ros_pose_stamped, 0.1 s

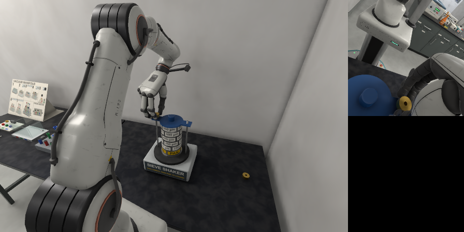R 540 150 302, -1 -1 -100, -98 18 1, 25, tips 22 43 177, 34 87 178, 9 91 178, -14 60 79, -31 60 72. Base. Camera -13 -227 671, 77 39 -50, 45 -89 0
pose: {position: {x: 0.5402, y: 0.1495, z: 0.3018}, orientation: {x: 0.639, y: -0.769, z: 0.002, w: 0.008}}
gripper: {position: 0.0249}
thumb: {thumb_x: 0.0216, thumb_y: 0.0429, thumb_z: 0.1766}
index: {index_x: 0.0341, index_y: 0.0872, index_z: 0.1779}
middle: {middle_x: 0.0087, middle_y: 0.0909, middle_z: 0.1782}
ring: {ring_x: -0.0139, ring_y: 0.0600, ring_z: 0.0794}
little: {little_x: -0.0311, little_y: 0.0595, little_z: 0.0720}
base: {forward: 0.0000, left: 0.0000, turn_left: 0.000}

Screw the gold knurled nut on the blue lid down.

pose: {position: {x: 0.5404, y: 0.1506, z: 0.3021}, orientation: {x: 0.742, y: -0.670, z: -0.002, w: 0.003}}
gripper: {position: 0.0272}
thumb: {thumb_x: 0.0217, thumb_y: 0.0418, thumb_z: 0.1767}
index: {index_x: 0.0341, index_y: 0.0896, index_z: 0.1779}
middle: {middle_x: 0.0087, middle_y: 0.0932, middle_z: 0.1782}
ring: {ring_x: -0.0141, ring_y: 0.0600, ring_z: 0.0792}
little: {little_x: -0.0303, little_y: 0.0592, little_z: 0.0725}
base: {forward: 0.0000, left: 0.0001, turn_left: 0.000}
